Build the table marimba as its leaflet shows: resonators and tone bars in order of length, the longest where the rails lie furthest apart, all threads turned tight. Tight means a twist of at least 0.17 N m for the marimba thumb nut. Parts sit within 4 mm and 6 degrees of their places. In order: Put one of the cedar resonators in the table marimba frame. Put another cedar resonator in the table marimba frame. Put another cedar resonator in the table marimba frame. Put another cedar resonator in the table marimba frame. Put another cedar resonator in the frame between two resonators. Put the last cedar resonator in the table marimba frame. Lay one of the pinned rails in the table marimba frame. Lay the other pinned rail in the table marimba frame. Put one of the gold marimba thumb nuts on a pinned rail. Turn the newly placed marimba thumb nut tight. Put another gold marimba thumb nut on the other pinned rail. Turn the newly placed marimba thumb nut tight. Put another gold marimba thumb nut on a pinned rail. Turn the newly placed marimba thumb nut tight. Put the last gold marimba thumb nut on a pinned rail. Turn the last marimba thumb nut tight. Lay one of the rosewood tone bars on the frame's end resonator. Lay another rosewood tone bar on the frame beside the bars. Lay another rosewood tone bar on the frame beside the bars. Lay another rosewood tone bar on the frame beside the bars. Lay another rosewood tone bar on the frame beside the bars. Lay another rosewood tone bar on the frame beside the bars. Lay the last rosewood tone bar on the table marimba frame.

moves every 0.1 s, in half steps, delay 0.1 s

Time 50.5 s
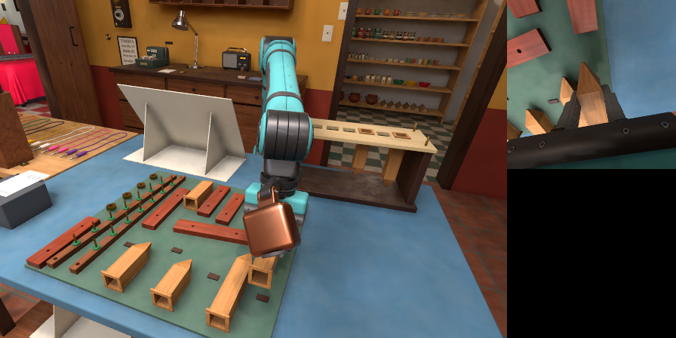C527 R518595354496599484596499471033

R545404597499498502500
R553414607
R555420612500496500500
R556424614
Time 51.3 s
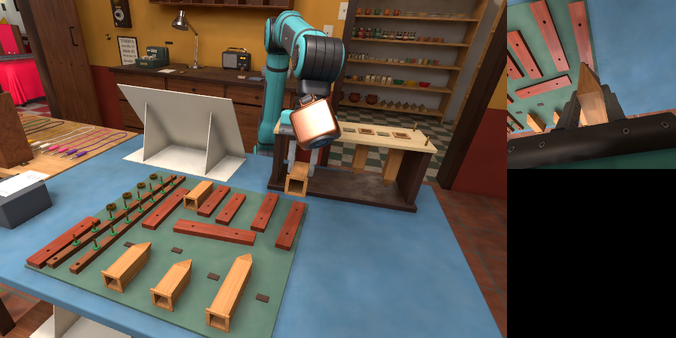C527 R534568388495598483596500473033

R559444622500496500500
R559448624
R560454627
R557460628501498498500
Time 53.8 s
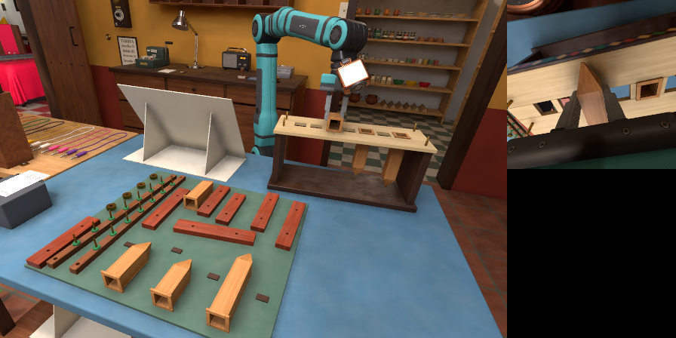C527 R567561457496598482598500479033

hold
R499498502500500500518
hold
hold
hold
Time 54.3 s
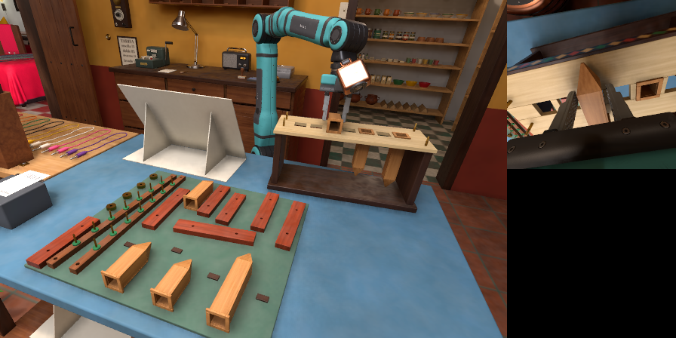C527 R567561457496598483598500479051

R500498500
R497498486505500498500
R493496469514500497500
R488496454519500495500
R488494450523500496500
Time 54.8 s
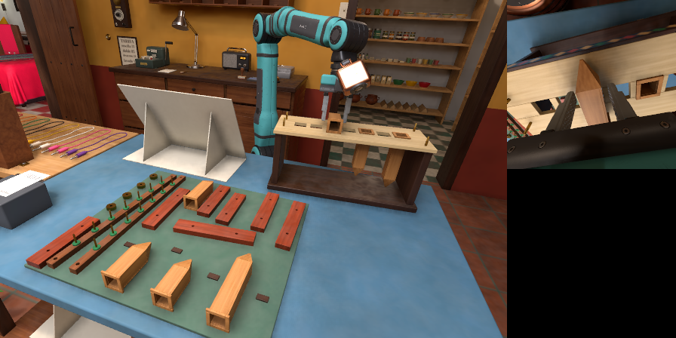C527 R567561455497599485598500479051

R488494450523500496500
R488494450523500496500
R488494448522500494500
R486492449522502494500
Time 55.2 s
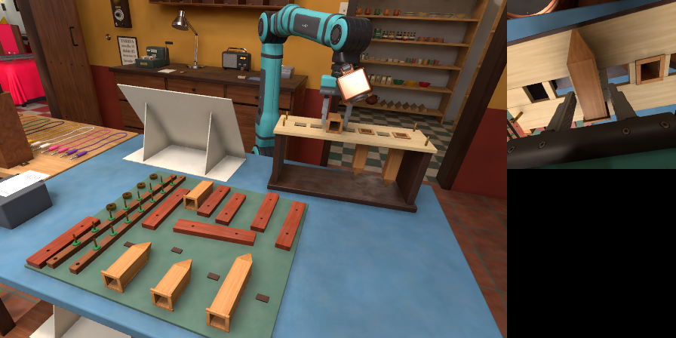C527 R565560446499600498598500479051

R489494457519500497500
R491494468514500497500
R496496483
hold
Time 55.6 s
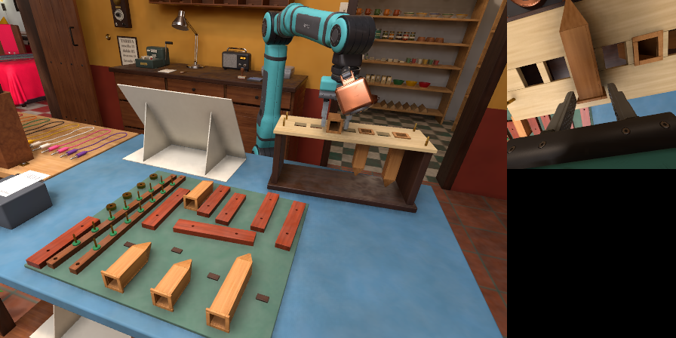C527 R563560439502600509598500478051

R498498499
hold
R498498499500500500494
hold
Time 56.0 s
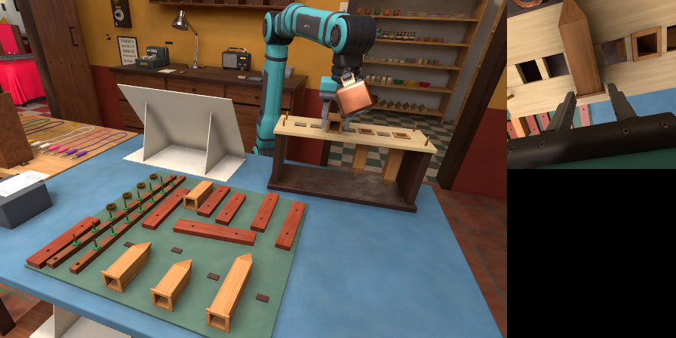C527 R563559438503599510598500479051

hold
hold
hold
R499498502500500500494
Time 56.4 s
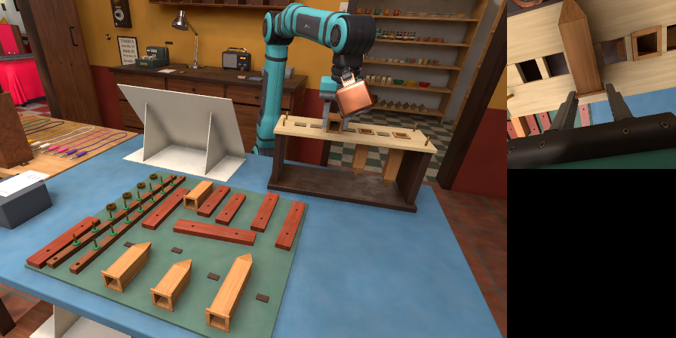C527 R563559437503599511598500479045

hold
R499498502500500500494
hold
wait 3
R499470504
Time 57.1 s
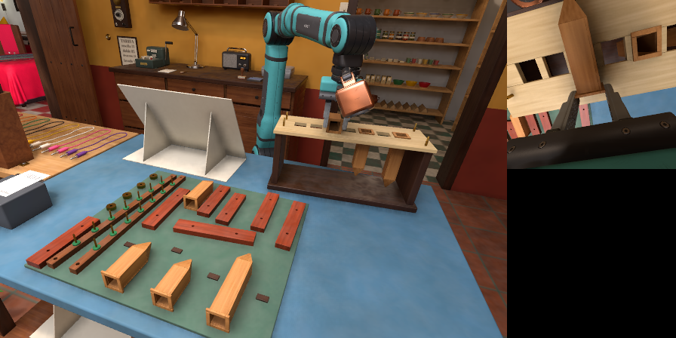C527 R563559437503599511598500479041

R499438504499502502500
R498402506493504508500
R498386506483508515500
R496402509474510522500
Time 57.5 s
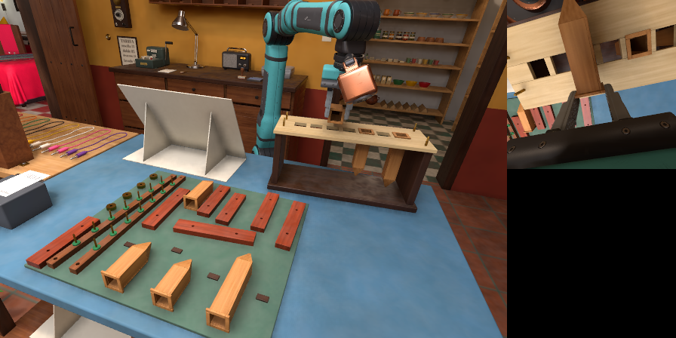C527 R563550438501600509597501477041

R496428511466512527500
R493456512460512530500
R494470510459512529500
R494478510457510528500
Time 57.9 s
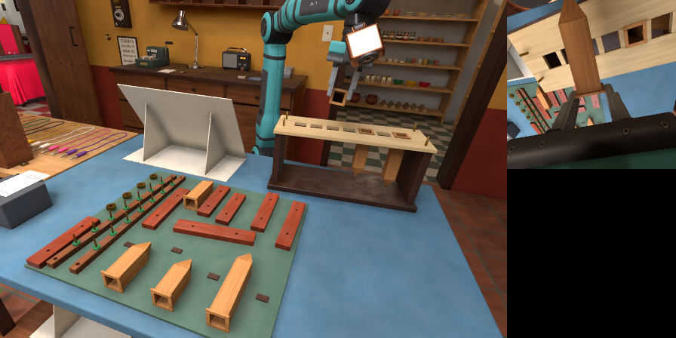C527 R562538439486599491595511470041

R496480511456510525500
R496480511454506525500
R497478512454504523500
R497478512453502520500
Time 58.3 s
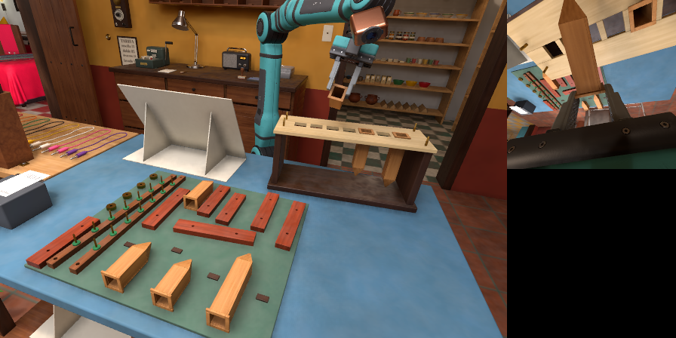C527 R562536440471590468591516461041

R499478513452500518500
R501478513450498517500
R503478514451494515500
R505478515452492513500
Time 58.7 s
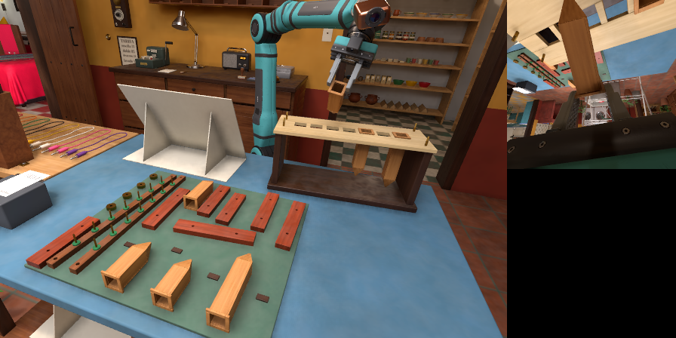C527 R562532442461575446589515457041

R505478515451490511500
R506480517451486511500
R506482517451484509500
R508482518452480507500
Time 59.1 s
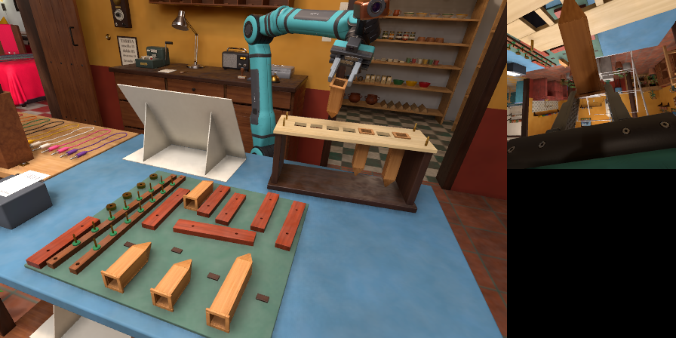C527 R563529444460554426591510459041

R510484519452478507500
R511486521453476505500
R511492521455476504500
R509508521464476503500
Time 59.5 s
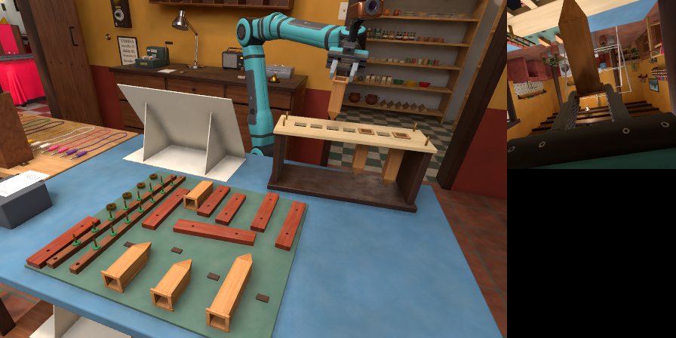C527 R564527447469531410595503468041

R508522518473480502500
R507524514484486502500
hold
R503504503
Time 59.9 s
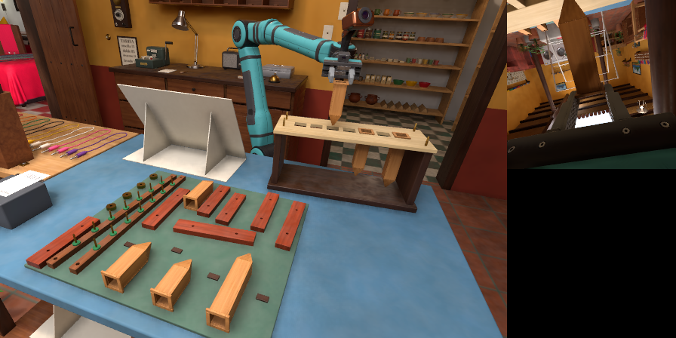C527 R566530449478516404598501478041

hold
hold
R499518502
R499540502
R499562502498500499500
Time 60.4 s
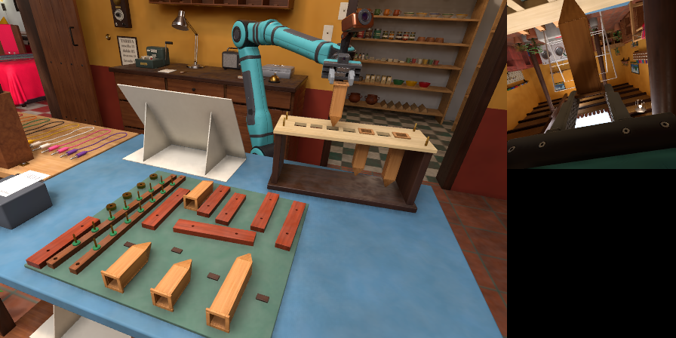C527 R566530449479516404598501478041

R499570502
R499580502
R499588502
R499594502
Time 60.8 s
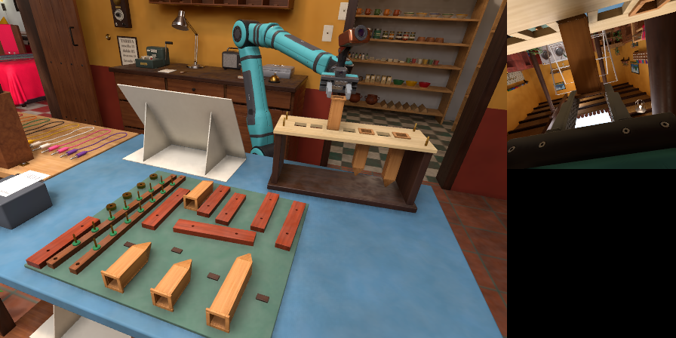C527 R566541449479515403598500478041

R499594502
R499580502
R500562500
R500536500
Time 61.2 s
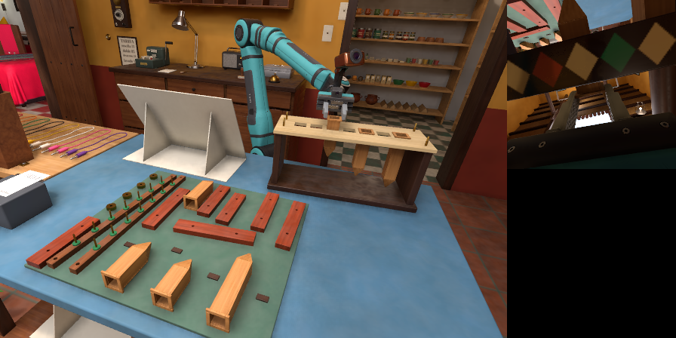C527 R566556449479515403598500479041

hold
R499504502
hold
hold
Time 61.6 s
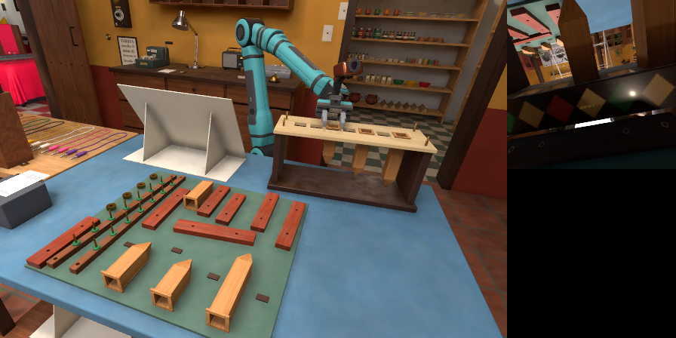C527 R566561449479515403598500479041

hold
R499498502500500500510
R499496502500500500507
hold
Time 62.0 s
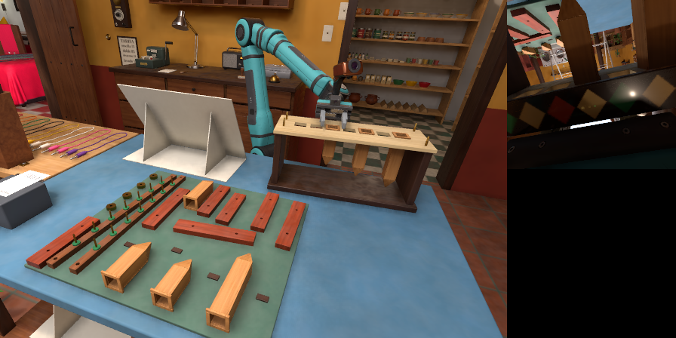C527 R566561449479515403598500479051

hold
R499484502
R498458499500502500500
R485428488504506501500
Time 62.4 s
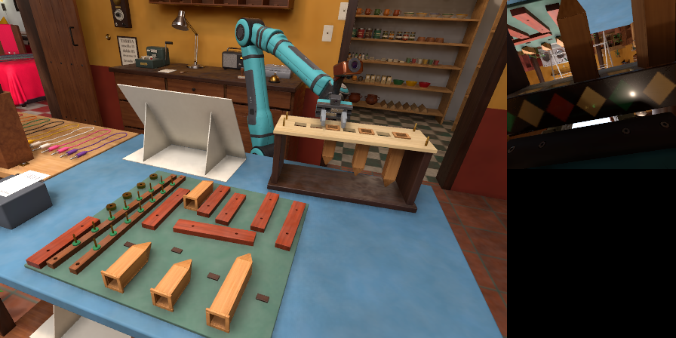C527 R566560449479515404598500478048

R469404469509514504500
R447410445517522505495
R426434421524528505500
R410466406530532505500
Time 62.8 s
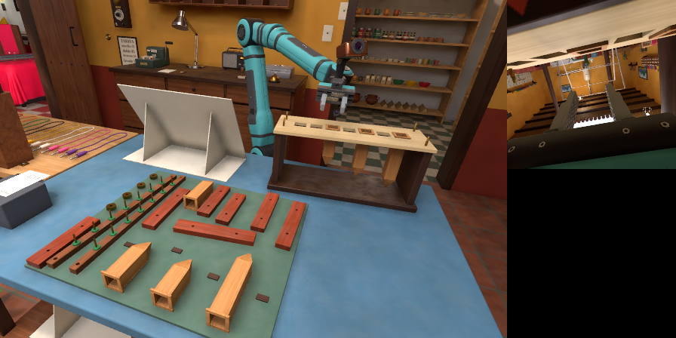C527 R560547443471521407596504471043

R403490397533534504500
R402508395535534503500
R402520395538530502500
R403530397539528498500
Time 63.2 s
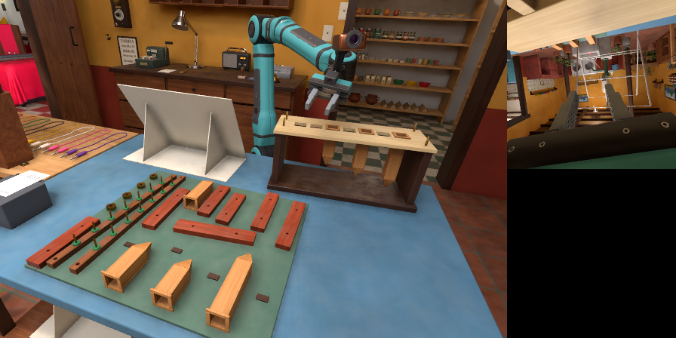C527 R545545427454537419589512456043

R402538399540524496500
R404544400539520494500
R405548402539518494500
R407552403536514491500
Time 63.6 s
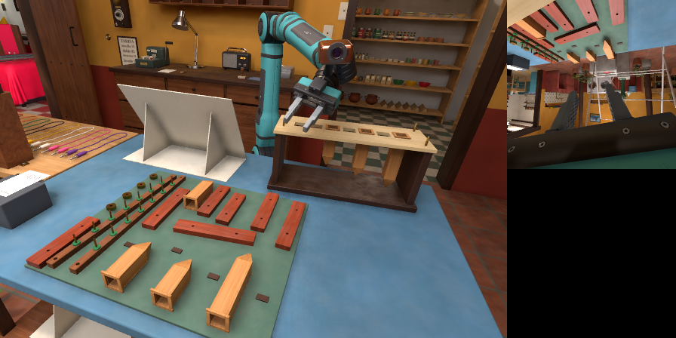C527 R529552410446555436583521448043

R409556404537512489500
R411560405534508485500
R413562405533506483500
R415562404531502480500
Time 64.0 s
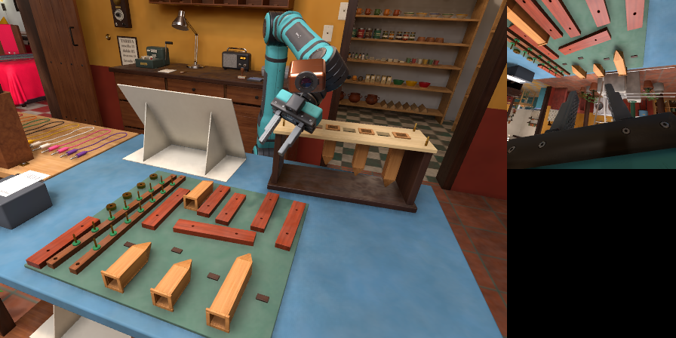C527 R515561394447570452581526448043

R417562405530500479500
R417564405526498478500
R419564406522496476500
R420564404520494476500
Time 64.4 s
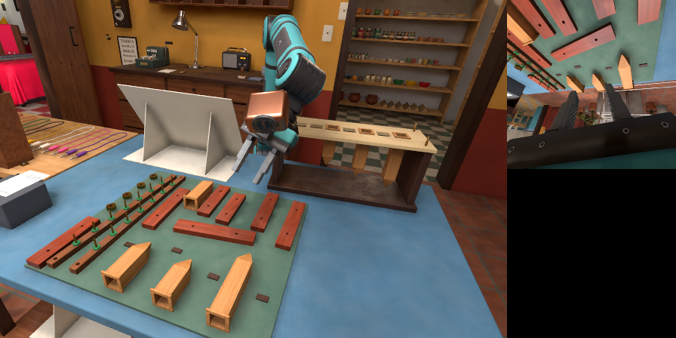C527 R501572379456583465584525452043

R420564402518492475500
R422566403515490474500
R422566403511488472500
R424566403507486472500
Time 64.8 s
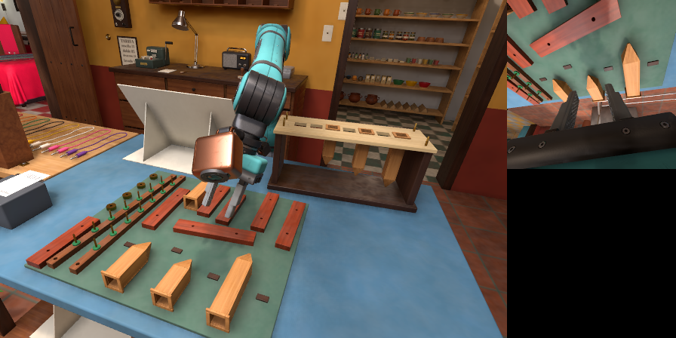C527 R488583363470592473589517458043

R425568402505484472500
R433570413503484475500
R447570432501488481500
R466556456499492487500
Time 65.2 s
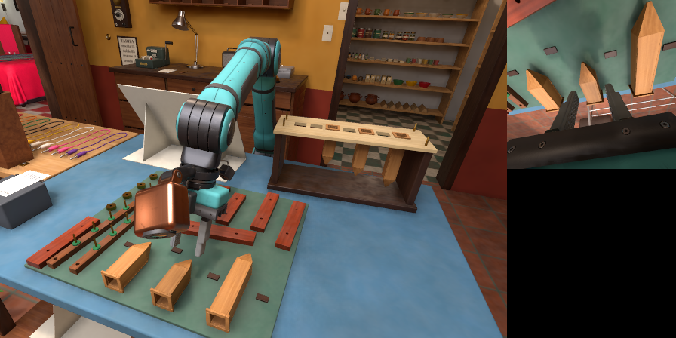C527 R476595347487596475594504467043

R483532478
hold
hold
hold
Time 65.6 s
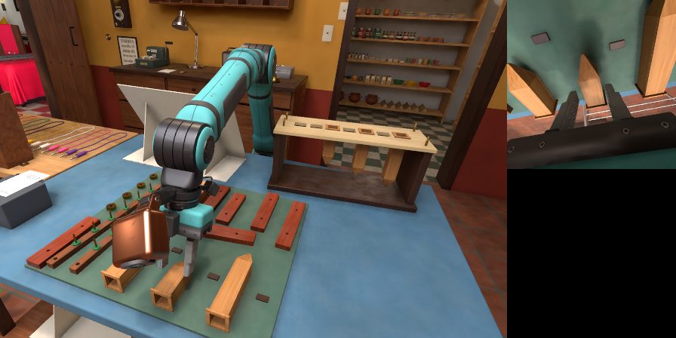C527 R473600343492596474595500469043

hold
R501508503
R503518503
R503530503
R503534503
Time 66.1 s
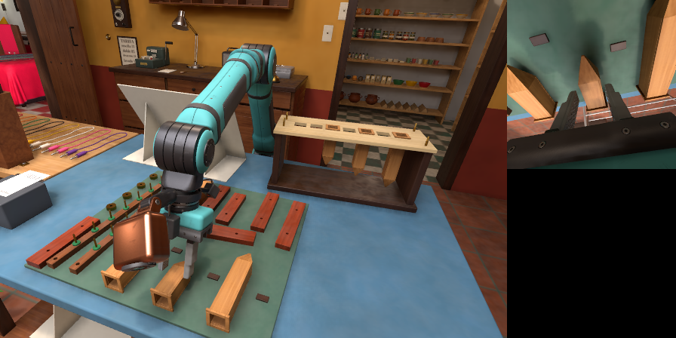C527 R473602343492596474595500469043

R501530503
R501522503
R501512503
hold
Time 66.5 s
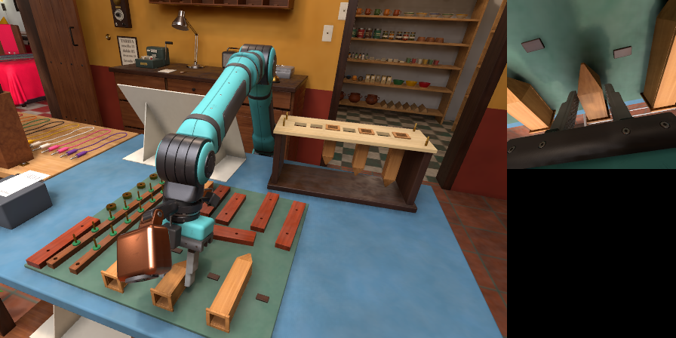C527 R473608343492596474595500469043

R502500501
hold
R502498501500500500494
hold
R501496503500500500494
